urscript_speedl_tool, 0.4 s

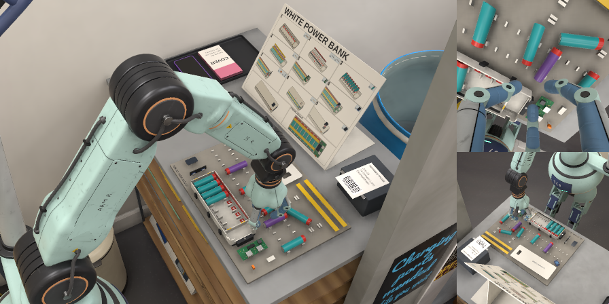R 83 995 687, -3 100 5, 50 6 -86, 38, tips 0 -26 147, 23 13 146, -24 13 146. Base. Camera 1062, 0 74 67, 100 0 0

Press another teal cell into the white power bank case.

speedl(in_tool([0.077, 0.185, 0.005, -0.11, 0.00, 0.00]), a=5)
rq_move(189)
set_thumb([0.000, 0.000, 0.000])
set_index([0.000, 0.000, 0.000])
set_middle([0.000, 0.000, 0.000])
set_base([0.000, 0.000, 0.000])
